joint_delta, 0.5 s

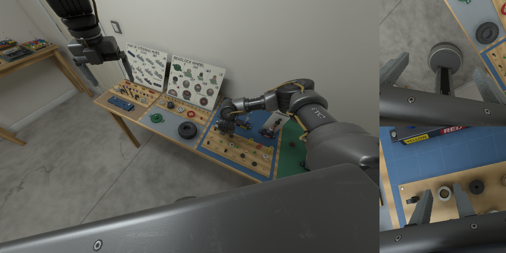R joints 74 33 -113 96 -65 -42 14, 525 -322 35, 34 -28 -90, -63 -77 0, 36. L joints 130 16 -117 87 -78 39 157, 550 169 460, 0 0 -100, 0 -100 0, 110. Torso joints 903. Base. Camera 121 -14 722, 57 -11 -81, -20 -98 0

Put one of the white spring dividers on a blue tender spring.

R484498496482526494479500 L500499500499500500500500 B500500500
